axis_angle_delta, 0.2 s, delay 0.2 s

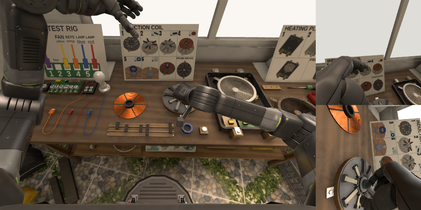R 465 -123 93, 34 -35 -87, 71 70 0, 10, tips 15 29 124, 15 65 126, 7 44 74, -10 40 66, -21 39 60. L 491 60 422, 9 -73 -68, -99 1 -14, 96, tips 15 12 123, 21 -106 124, 4 -106 125, -13 -107 122, -28 -104 102. Base. Head 0 52. Camera 83 0 585, 59 0 -81, 0 -100 0

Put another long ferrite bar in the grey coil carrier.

right position: -5.2 3.1 -0.4; rotation: 0.01 0.02 1.00 17.6; gripper: 0.9; thumb: 0.0 0.0 0.0; index: 0.0 -0.1 -0.1; middle: -0.1 0.0 0.0; ring: 0.0 0.0 0.0; little: 0.0 0.0 0.0
left position: 0.0 0.0 0.0; rotation: 0.38 -0.88 0.29 0.1
base: 0.0 0.0 0.0
